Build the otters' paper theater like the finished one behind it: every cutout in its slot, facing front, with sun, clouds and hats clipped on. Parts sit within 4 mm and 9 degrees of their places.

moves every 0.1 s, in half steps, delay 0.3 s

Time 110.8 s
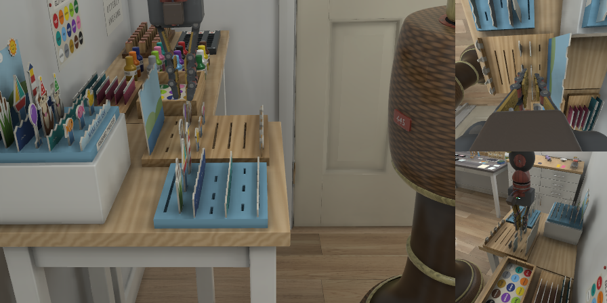C526 R479585499501600501400501505013e553442513

R502538502
R500534502
R502522502
R504512502
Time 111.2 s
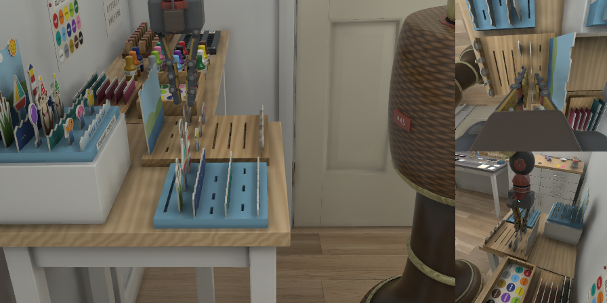C526 R478590499502600501400502505013e551445513

hold
hold
hold
R500498500500500500487
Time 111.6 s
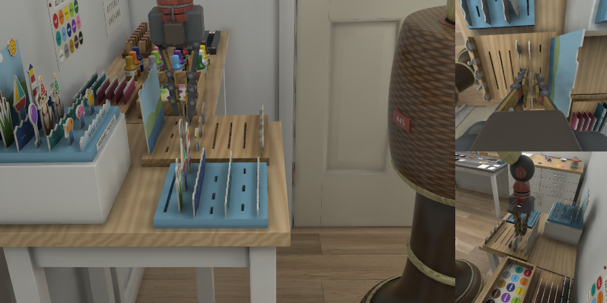C526 R479593499501600501400501505013e550447512

Re488502499
hold
hold
R502494502
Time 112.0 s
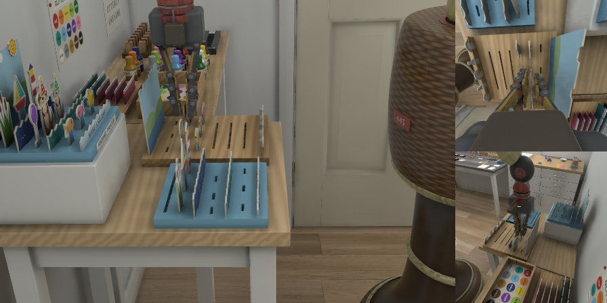C526 R478593499501600501400501505013e549447512

hold
hold
hold
hold
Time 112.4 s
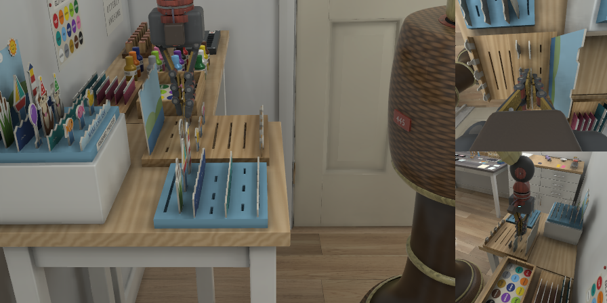C526 R479593499501600501400501505002e549447512

hold
hold
hold
hold
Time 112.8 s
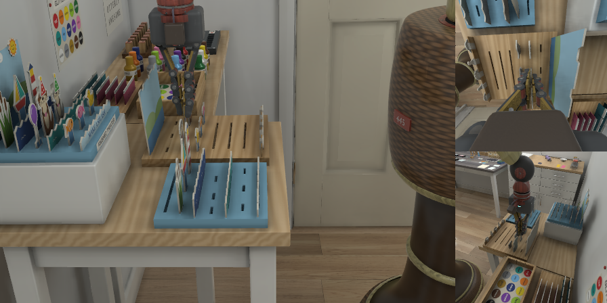C526 R479593499501600501400501505001e549447512

hold
hold
hold
R502480500
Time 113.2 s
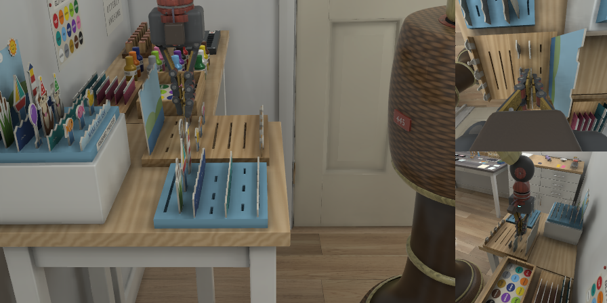C526 R478593499501600501400501505001e549447512

R502462500
R502434500
R504420496
R506406479
R511408455
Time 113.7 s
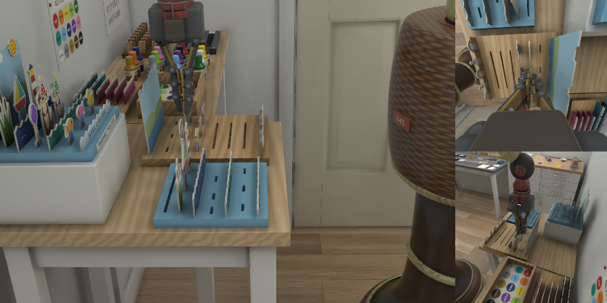C526 R479587499501600501400501505001e552443513

R515426427
R519448407
R523470396498500500500
R523484394
